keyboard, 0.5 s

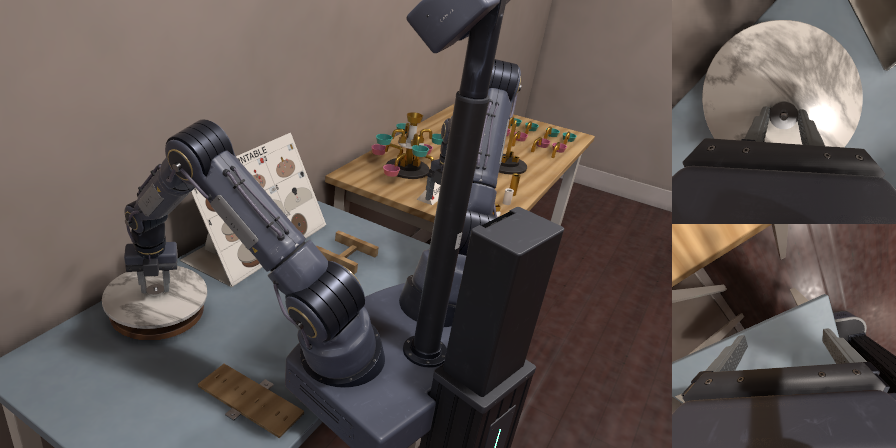R 368 820 1561, 0 100 0, 59 0 -81, 110. L -365 887 1182, -3 99 17, 98 0 19, 41. Base. Camera 963, 4 50 86, 100 -7 0

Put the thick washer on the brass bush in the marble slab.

L> d1 f2 z15
